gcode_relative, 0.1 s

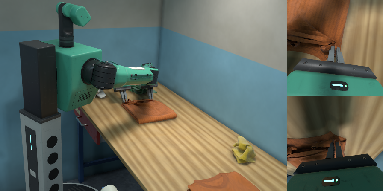R 729 -65 835, -9 -32 -94, 92 -38 4, 6. L 550 21 837, -23 -51 -83, -91 41 0, 6. Base. Camera -991 -1296 1696, 74 56 -37, 62 -78 6

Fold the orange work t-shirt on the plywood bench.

T1 G91 G1 X-1.3 Y-3.4 Z4.5 A0.0 B0.0 C0.0 S7.2
T2 G91 G1 X-1.6 Y-4.0 Z4.6 A0.0 B0.0 C0.0 S7.6
